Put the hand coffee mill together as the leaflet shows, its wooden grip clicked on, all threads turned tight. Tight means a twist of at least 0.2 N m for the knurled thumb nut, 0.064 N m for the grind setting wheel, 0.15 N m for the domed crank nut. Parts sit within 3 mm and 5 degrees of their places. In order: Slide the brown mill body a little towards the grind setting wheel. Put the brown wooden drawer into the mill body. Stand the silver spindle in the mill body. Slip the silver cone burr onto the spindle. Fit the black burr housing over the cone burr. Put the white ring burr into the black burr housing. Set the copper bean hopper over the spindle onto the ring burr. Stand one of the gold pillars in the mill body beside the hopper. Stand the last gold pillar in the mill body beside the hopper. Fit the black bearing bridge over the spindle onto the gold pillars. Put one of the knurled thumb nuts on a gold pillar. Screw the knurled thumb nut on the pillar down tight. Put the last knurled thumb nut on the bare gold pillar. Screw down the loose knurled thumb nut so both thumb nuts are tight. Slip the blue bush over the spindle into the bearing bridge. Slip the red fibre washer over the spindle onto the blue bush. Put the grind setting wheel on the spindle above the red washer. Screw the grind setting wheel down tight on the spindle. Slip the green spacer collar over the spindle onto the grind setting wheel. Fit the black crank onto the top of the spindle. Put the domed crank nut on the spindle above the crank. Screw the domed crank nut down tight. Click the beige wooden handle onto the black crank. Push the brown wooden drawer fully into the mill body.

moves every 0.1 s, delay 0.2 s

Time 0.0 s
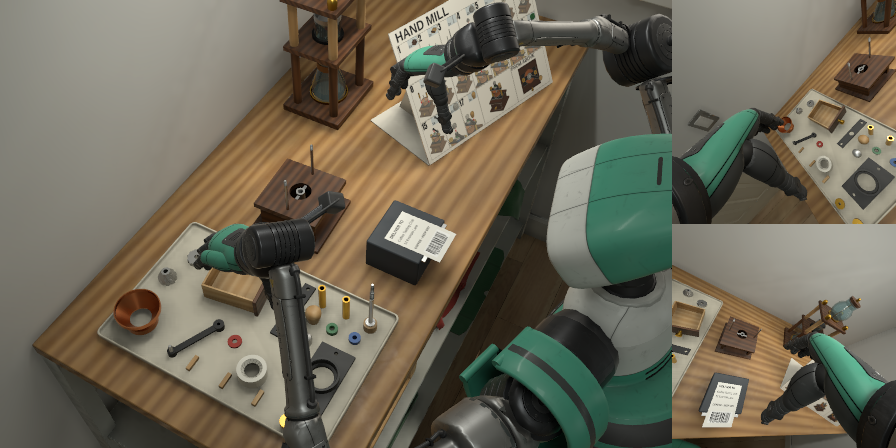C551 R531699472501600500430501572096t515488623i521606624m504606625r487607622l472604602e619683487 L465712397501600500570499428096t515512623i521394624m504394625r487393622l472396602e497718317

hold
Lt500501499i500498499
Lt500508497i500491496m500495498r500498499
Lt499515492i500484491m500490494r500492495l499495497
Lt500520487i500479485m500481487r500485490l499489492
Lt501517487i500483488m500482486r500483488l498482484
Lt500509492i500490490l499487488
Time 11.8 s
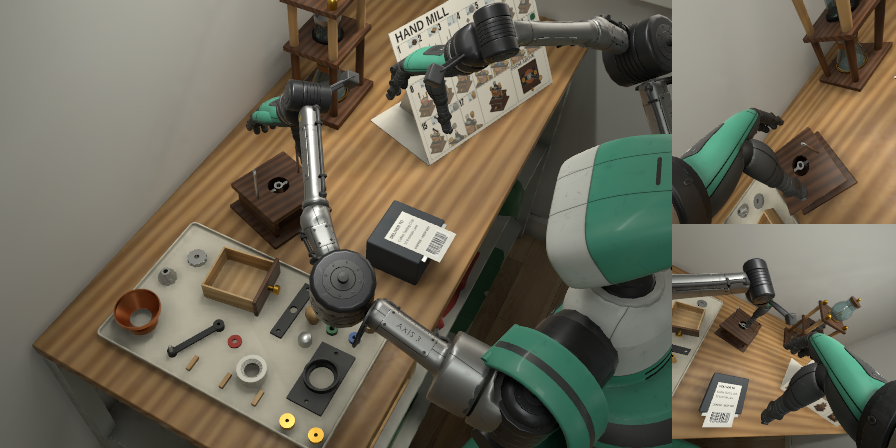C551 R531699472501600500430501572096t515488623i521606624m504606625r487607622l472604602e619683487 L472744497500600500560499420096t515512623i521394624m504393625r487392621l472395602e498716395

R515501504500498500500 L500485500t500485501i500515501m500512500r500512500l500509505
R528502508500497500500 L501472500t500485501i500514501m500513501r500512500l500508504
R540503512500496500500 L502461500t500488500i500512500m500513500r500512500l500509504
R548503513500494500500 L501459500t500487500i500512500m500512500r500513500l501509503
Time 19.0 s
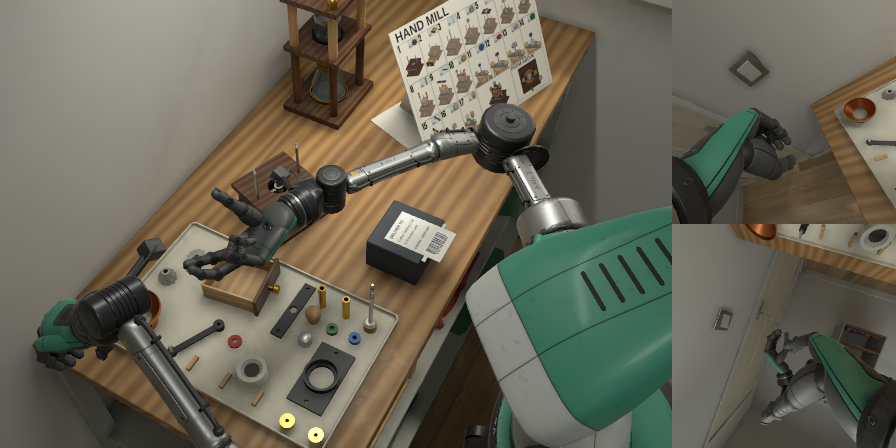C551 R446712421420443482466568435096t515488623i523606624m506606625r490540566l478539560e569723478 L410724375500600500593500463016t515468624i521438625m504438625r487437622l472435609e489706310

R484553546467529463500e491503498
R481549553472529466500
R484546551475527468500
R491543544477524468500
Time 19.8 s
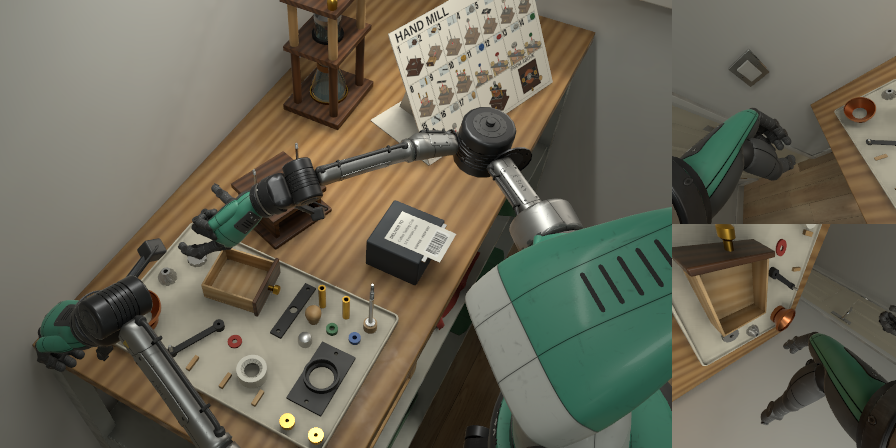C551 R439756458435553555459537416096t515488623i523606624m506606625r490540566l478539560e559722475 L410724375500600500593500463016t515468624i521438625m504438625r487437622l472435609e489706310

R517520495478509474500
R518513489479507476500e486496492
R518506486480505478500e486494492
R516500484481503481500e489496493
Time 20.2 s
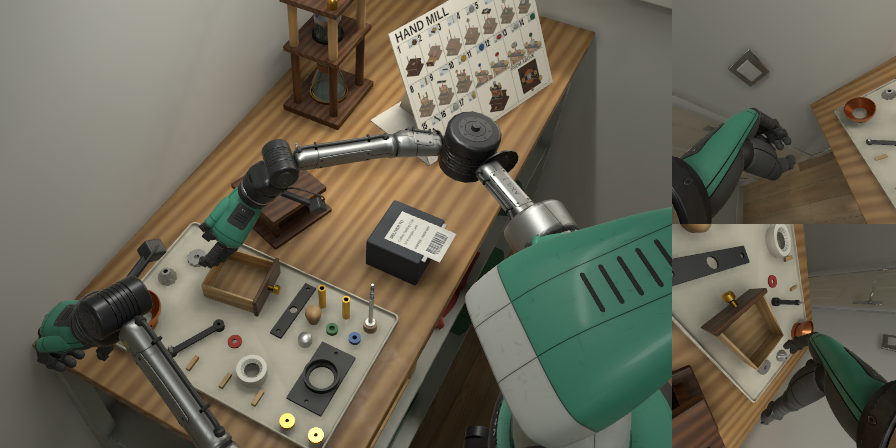C551 R446764456463583542460527412096t515488623i523606624m506606625r490540566l478539560e552722472 L410724375501600500593499463016t515468624i521438625m504438625r487437622l472435609e489706310

R515499483482501483500e488497493
R513494483484500485500
R511491485486500487500
R510491487487500490500
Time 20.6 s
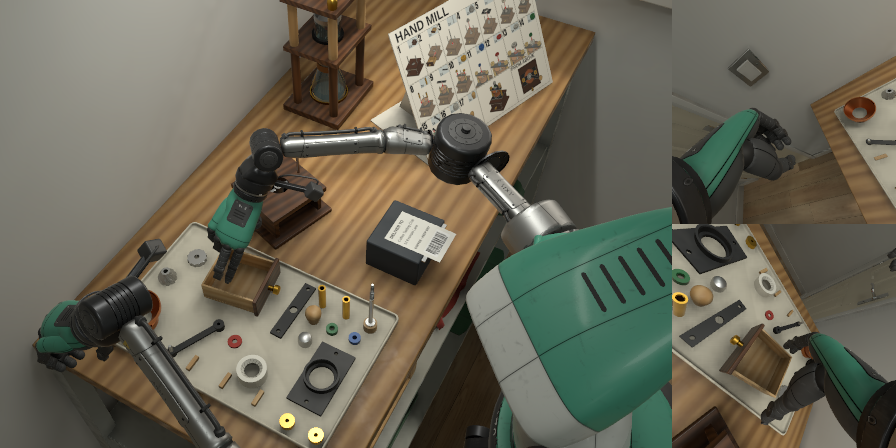C551 R453764448486597519463513408096t515488623i523606624m506606625r490540566l478539560e548720469 L410724375500600500593500463016t515468624i521438625m504438625r487437622l472435609e489706310

R508492489489499492500e494497496
R506493492492499494500
R504493494494499496500
R503495496496499497500
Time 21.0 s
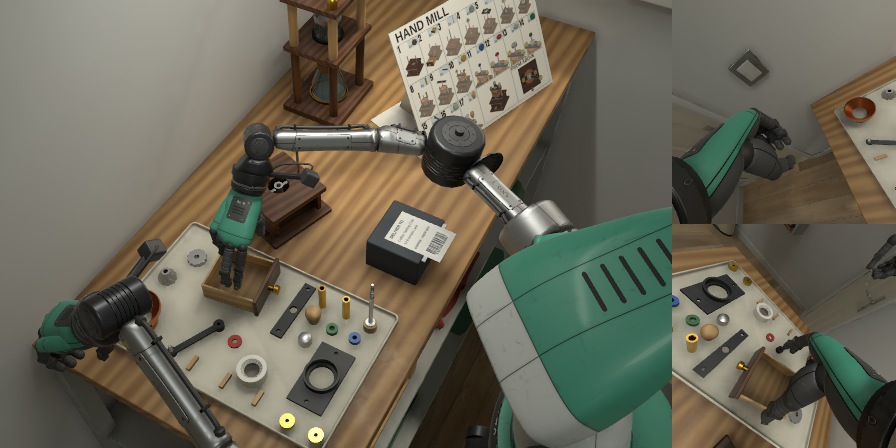C551 R457760442498600503465502406096t515488623i523606624m506606625r490540566l478539560e545719467 L410724375501600500593499463016t515468624i521438625m504438625r487437622l472435609e489706310

R502498498
hold
R500500500
hold
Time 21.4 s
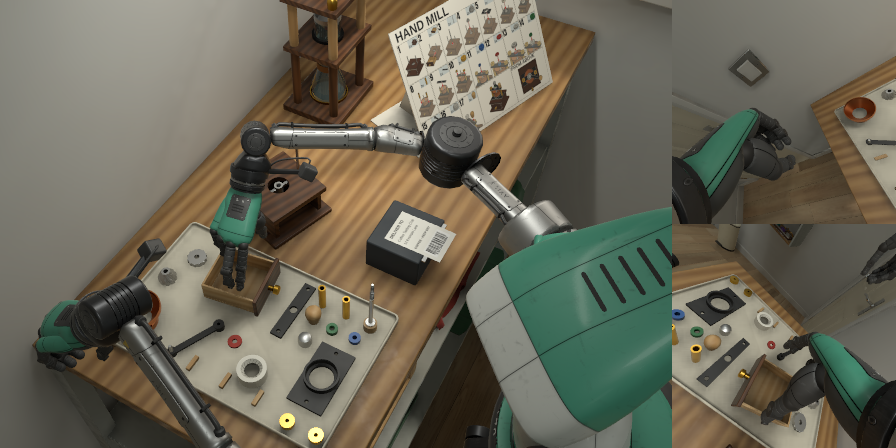C551 R458760442500600500466500406096t515488623i523606624m506606625r490540566l478539560e544720467 L410724375501600500593499463016t515468624i521438625m504438625r487437622l472435609e489706310

hold
R501507500500501500500
R502519499
R503533499500501501500
R503543499e506515505
R502537500e504511503
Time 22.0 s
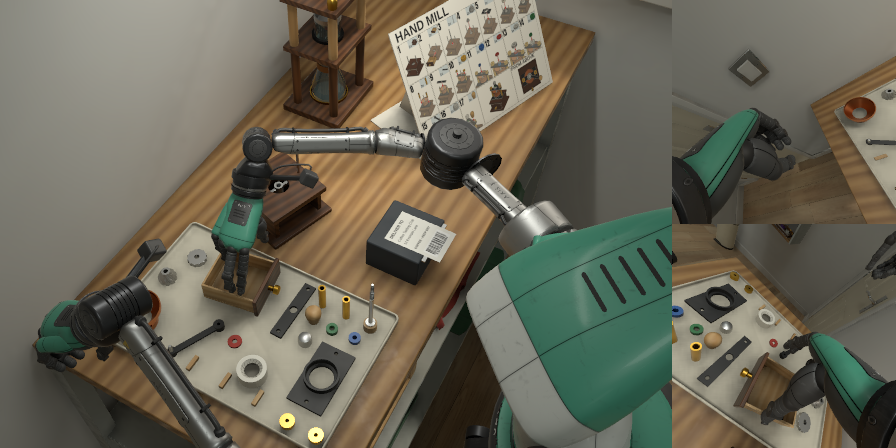C551 R458767441500600500464500407096t515488623i523606624m506606625r490540566l478539560e546723468 L410724375501600500593500463016t515468624i521438625m504438625r487437622l472435609e489706310

R501520500
R500506499
hold
hold
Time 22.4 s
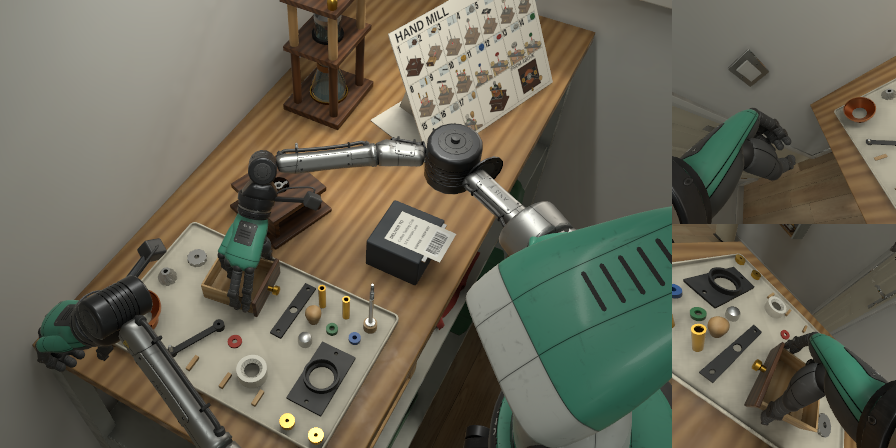C551 R459777441500600500464500407096t515487623i523606624m506606625r490540566l478539560e547726469 L410724375501600500593499463016t515468624i521438625m504438625r487437622l472435609e489706310

Rt500501500i500497501m500499500
Rt500505501i500492501m500495500
Rt500506502
Rt500503501i500499500m500495500
Rm500495500
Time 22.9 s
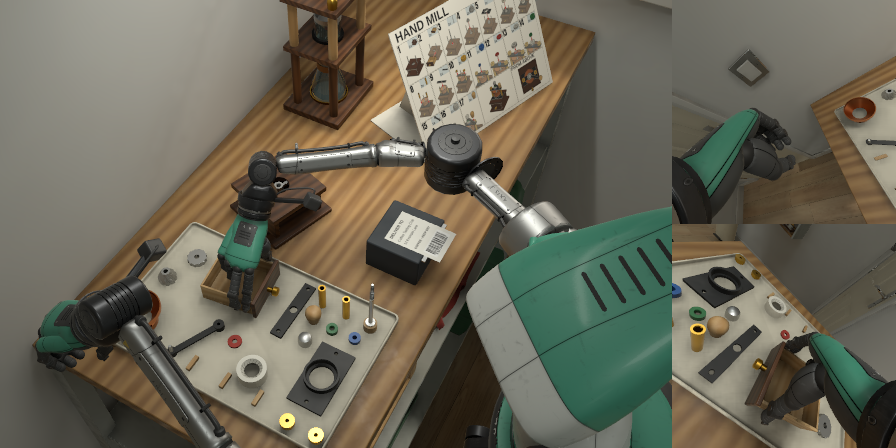C551 R459777441500600500464500407096t515489623i523601625m506602625r490540566l478539560e546726469 L410724375501600500593499463016t515468624i521438625m504438625r487437622l472435609e489706310

Rt500503501i500499501m500499500
Rt500512503i500491501m500496500r500500498l501500498
Rt500521504i500487502m500492501r500500497l501500497
Rt501526504i500485502m500488501r500500497
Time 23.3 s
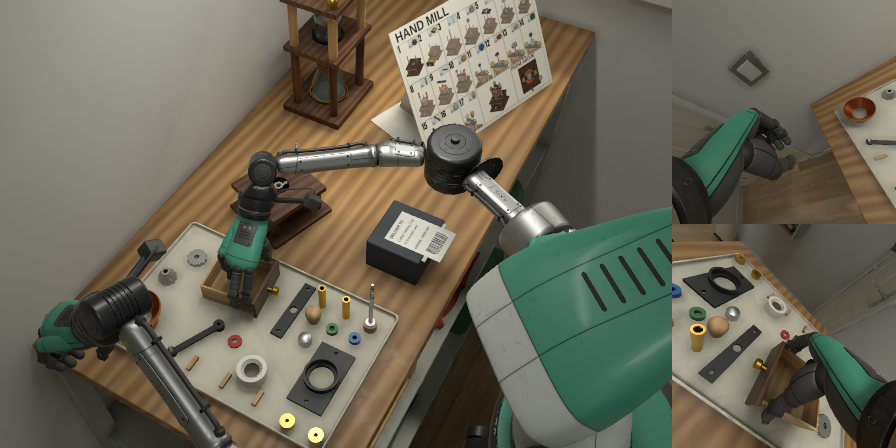C551 R459777441500600500464500407096t515489623i523602625m506601625r490540566l478539560e546726469 L410724375501600500593499463016t515468624i521438625m504438625r487437622l472435609e489706310

Rr500500497l501500497
Ri499486502r500500497
Rr500500497l501500498
Rr500500497l500500498
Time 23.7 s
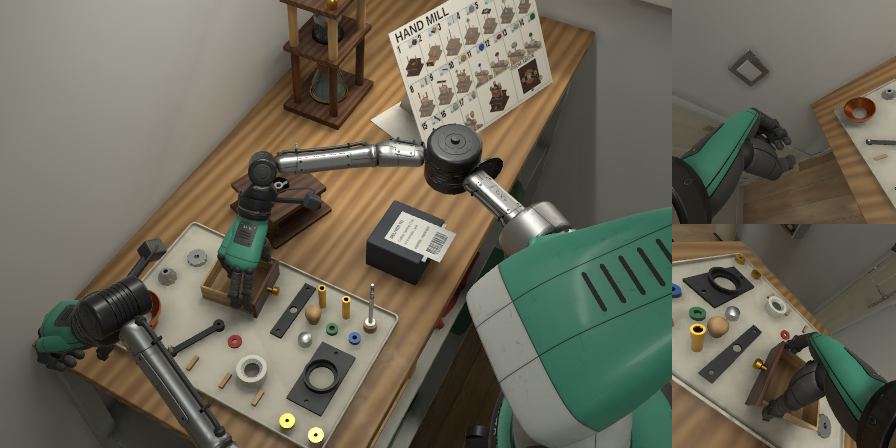C551 R459777441500600500464500407093t515492624i524600625m506600626r490540563l479539556e546726469 L410724375501600500593499463016t515468624i521438625m504438625r487437622l472435609e489706310

hold
R501493500r500501497l500500498 L503501504501502500500
R502483501 L507504510503506501500
R507469503r500501498l500501498 L512508518506510502500
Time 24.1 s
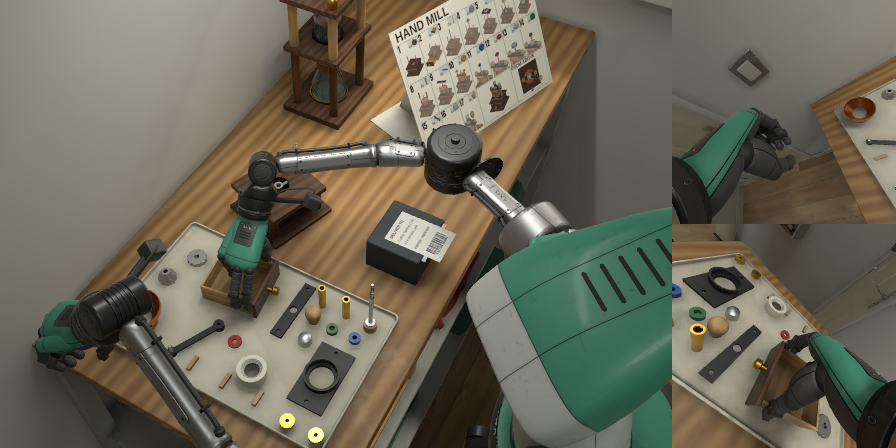C551 R459776441500600500464500407093t515492624i524600625m506600626r490540559l479539553e547726469 L411724376500600501592500461016t515468624i521438625m504438625r487437622l472435609e489706310

R513458507500501500500 L516511524509514502500
R521458511500506500500 L518512528510516503500
R528465515500512500500t501523503r500501499l500501499 L519512530510517503500
R535475520500516500500e545492519 L519513530510517503500
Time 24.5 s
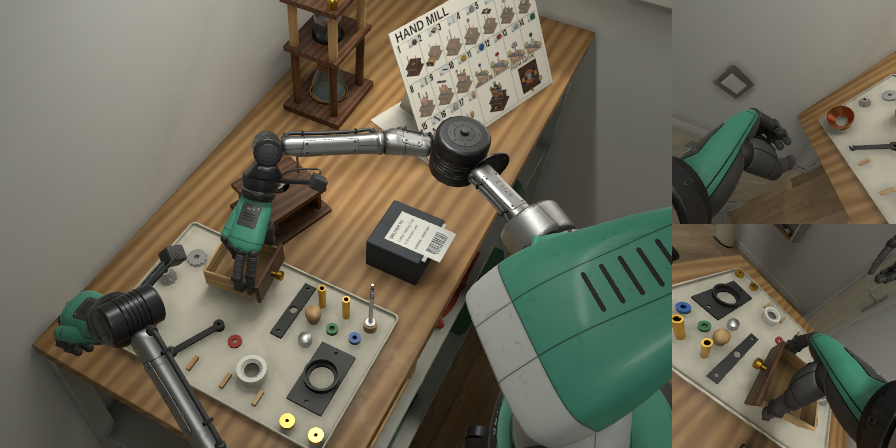C551 R465760444499600500459500409093t515492624i524600625m506600626r490541557l478540552e552721472 L417729386498599513582509444016t515468624i521438625m504438625r487437622l472435609e486713304

R540481523499517500500 L518513530511517502500
R544486525499517500500r499501499l500501500 L518513529511517502500
R546488525500517500500 L518513530510517503500e499520501
R543496523500516500500 L518513530510517503500e499518504
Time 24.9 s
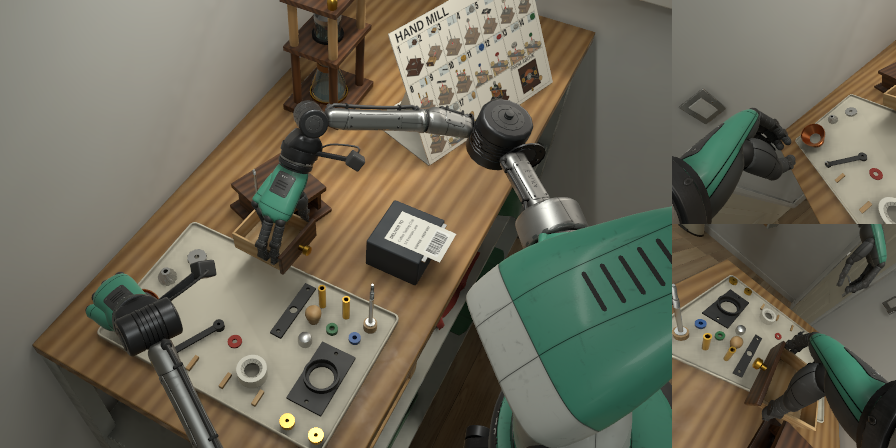C551 R482753453499600500439499421093t515492624i524600625m506600626r490542556l478542551e572720479 L425734399500596528566521428016t515468624i521438625m504438625r487437622l472435609e485722303

R537505520500514499500 L518514530510517503500
R524518514500509499500 L517514529510516502500
R511528507 L516514530511516503500
R503534502 L516514529511517503500
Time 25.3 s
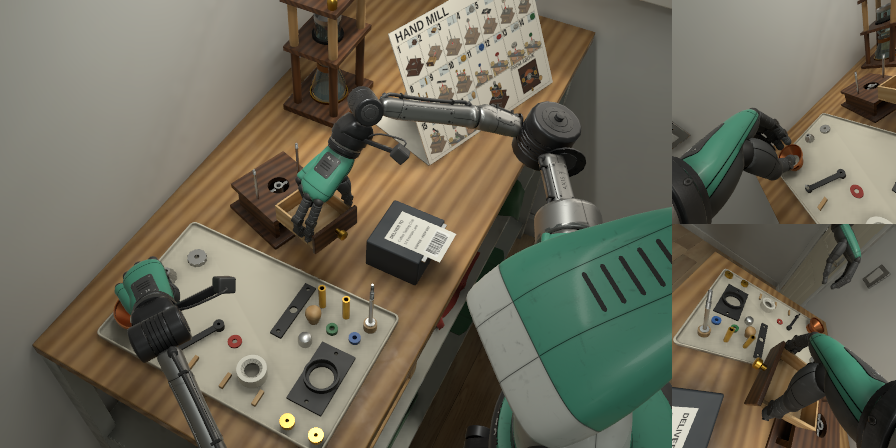C551 R495757460499600500426500433093t515492624i524600625m506600626r490542556l478542551e591725480 L432740412504592540547534418016t515468624i521438625m504438625r487437622l472435609e485729306

R500534500 L517514529510517503500
R500528500 L515512526508514502500
R501523500 L512510522507512502500
R501515500 L509506515505508501500
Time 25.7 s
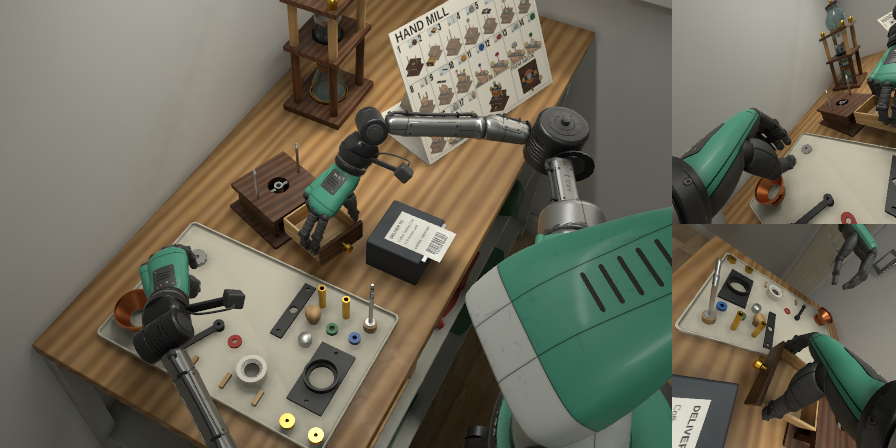C551 R495770461500600500426500432093t515492624i524600625m506600626r490542556l478542551e593727480 L439745424511586550527546415016t515468624i521438625m504438625r487437622l472435609e487738314

R500509500 L506504509503505501500
R500504499 L503501504502503501500
L501500500501501500500
hold
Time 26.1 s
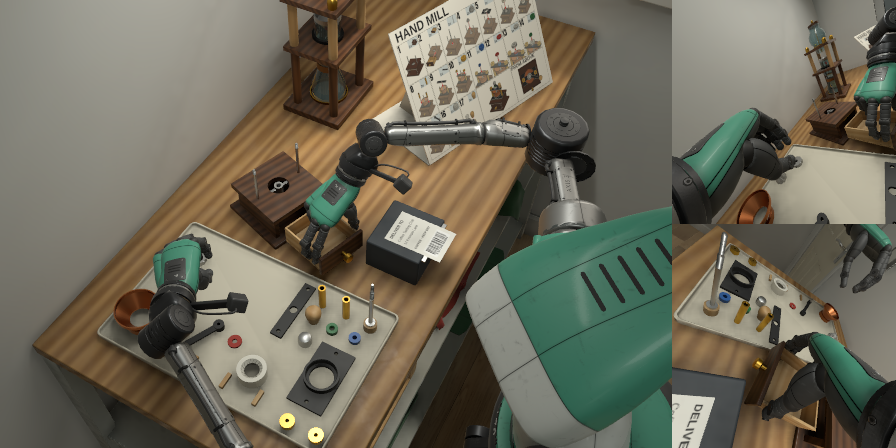C551 R495774461500600500426500433093t515492624i524600625m506600626r490542556l478542551e594727480 L441747428513584553520550416016t515468624i521438625m504438625r487437622l472435609e488740319

R500499500 L500500500
hold
hold
hold
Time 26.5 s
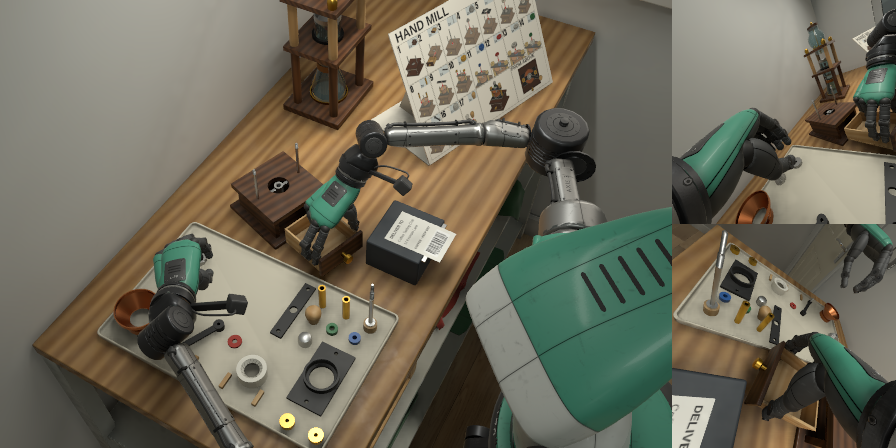C551 R495774460500600500426500433093t515492624i524600625m506600626r490542556l478542551e594727480 L441747428514584553521550416016t515468624i521438625m504438625r487437622l472435609e488740319

hold
hold
L501499499
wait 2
L500499500
hold
R501499501
R501499502502501502500
R501500504503501503500
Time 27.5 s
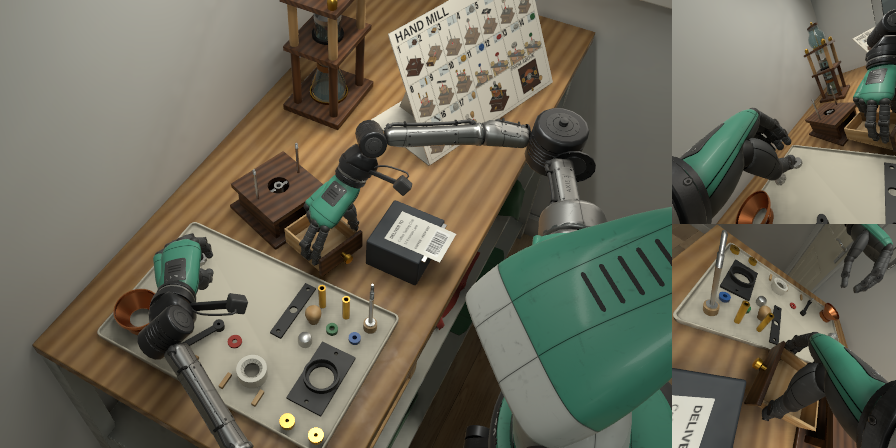C551 R495774460500600500426500432093t515492624i524600625m506600626r490542556l478542551e594727480 L441746428514584553521550416016t515468624i521438625m504438625r487437622l472435609e488740319

R500500504
R498500504
R496500504
R495501504
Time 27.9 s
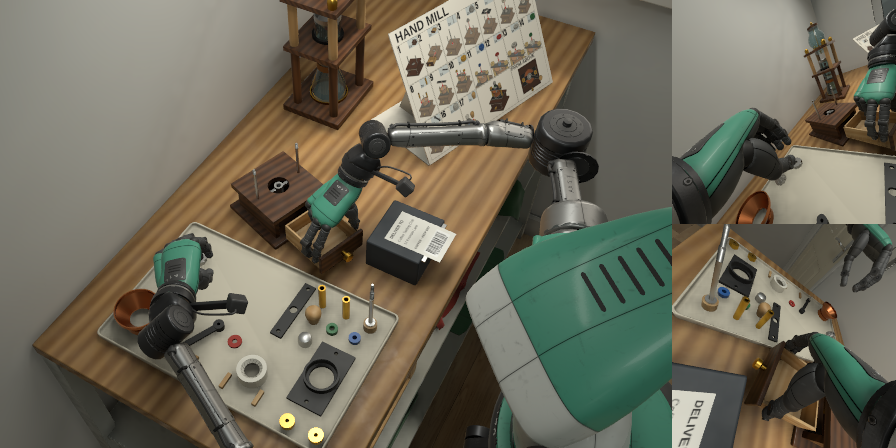C551 R495774462497600503426500433093t515492624i524600625m506600626r490542556l478542551e595727480 L441746428514584553521550416016t515468624i521438625m504438625r487437622l472435609e488740319

R496501504
R497500504
R497500504
R496499504
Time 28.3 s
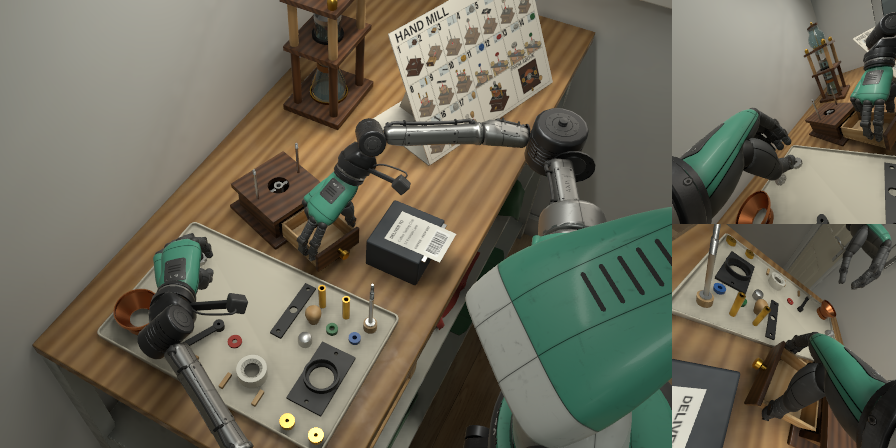C551 R493775464497600503426500433093t515492624i524600625m506600626r490542556l478542551e593727480 L441746428514584553521550416016t515468624i521438625m504438625r487437622l472435609e488740319

R496499504
R497499503
hold
hold
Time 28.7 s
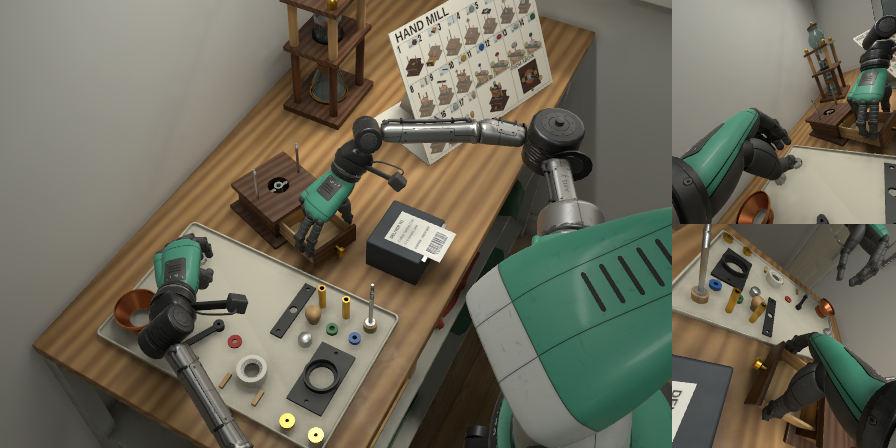C551 R492775466497600503426500433093t515492624i524600625m506600626r490542556l478542551e592727480 L441746428514584553521550416016t515468624i521438625m504438625r487437622l472435609e488740319

hold
hold
R497499503
R494499507
R489499512
